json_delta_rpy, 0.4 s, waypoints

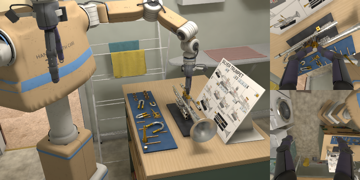R 297 -259 569, 0 0 -100, -57 82 0, 126, tips 0 -74 146, 0 74 147. L 446 450 184, 0 0 -100, 11 -99 0, 10, tips 0 13 145, 0 -13 146. Base. Camera 728 -716 784, -40 80 -44, 91 42 -6

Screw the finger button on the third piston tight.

{"right": {"rotation": {"roll": -0.1, "pitch": 0.0, "yaw": 0.0}}, "left": {"position": {"x": 0.1, "y": -0.6, "z": 3.6}, "rotation": {"roll": -0.1, "pitch": 0.1, "yaw": 9.9}, "grip": 0.00, "thumb": {"thumb_x": 0.0, "thumb_y": 1.1, "thumb_z": 0.0}, "index": {"index_x": 0.0, "index_y": -1.1, "index_z": 0.0}}}
